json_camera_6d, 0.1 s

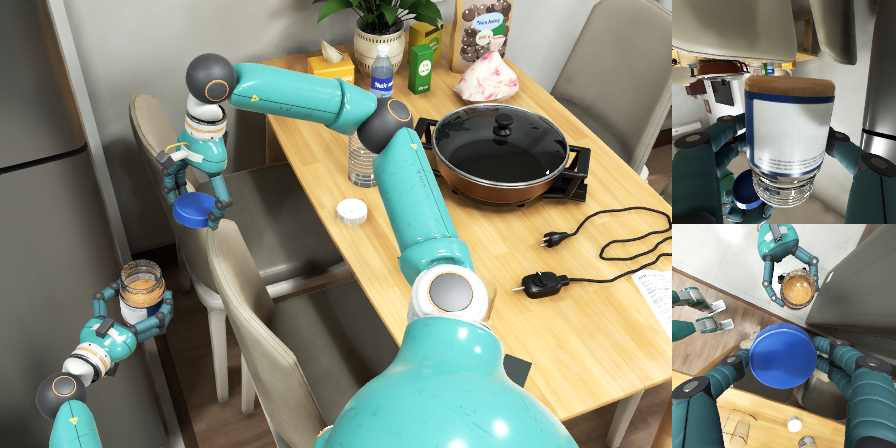R -228 -28 1220, -21 77 60, -75 -52 40, 64, tips 0 -43 145, 12 37 146, -12 39 147. L -331 121 1301, 35 -59 73, -93 -34 17, 69, tips 0 46 145, 12 -40 146, -12 -40 146. Camera 1955, 0 -73 -68
{"right": {"position": [-0.228, -0.028, 1.220], "rotation": [-0.624, 0.367, -0.690, -0.753, -0.520, 0.404], "gripper": 0.064, "thumb": [0.000, -0.043, 0.145], "index": [0.012, 0.037, 0.146], "middle": [-0.012, 0.039, 0.147]}, "left": {"position": [-0.331, 0.121, 1.301], "rotation": [-0.145, 0.731, 0.666, -0.926, -0.337, 0.168], "gripper": 0.069, "thumb": [0.000, 0.046, 0.145], "index": [0.012, -0.040, 0.146], "middle": [-0.012, -0.040, 0.146]}}

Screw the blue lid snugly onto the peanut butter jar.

{"right": {"position": [-0.281, 0.007, 1.218], "rotation": [-0.625, 0.468, -0.625, -0.764, -0.529, 0.369], "gripper": 0.049, "thumb": [0.000, -0.015, 0.139], "index": [0.012, 0.017, 0.143], "middle": [-0.012, 0.016, 0.142]}, "left": {"position": [-0.331, 0.120, 1.300], "rotation": [-0.147, 0.731, 0.667, -0.926, -0.338, 0.167], "gripper": 0.054, "thumb": [0.000, 0.017, 0.140], "index": [0.012, -0.017, 0.142], "middle": [-0.012, -0.017, 0.142]}}
